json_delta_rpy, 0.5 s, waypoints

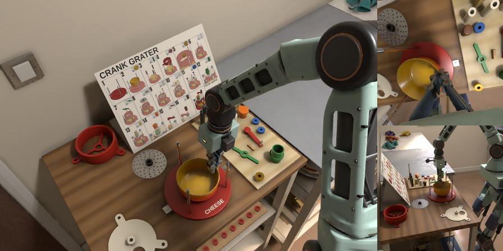R 441 -64 76, 0 9 -100, 0 -100 -9, 2. Base. Camera 48 268 889, 54 -35 -77, -59 -81 -5

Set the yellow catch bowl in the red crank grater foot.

{"arm": {"position": {"x": 2.8, "y": 0.8, "z": -13.9}, "rotation": {"roll": 1.2, "pitch": -0.3, "yaw": 0.3}, "grip": 0.00}, "base": {"forward": 0.0, "left": -0.1, "turn_left": 0.0}}
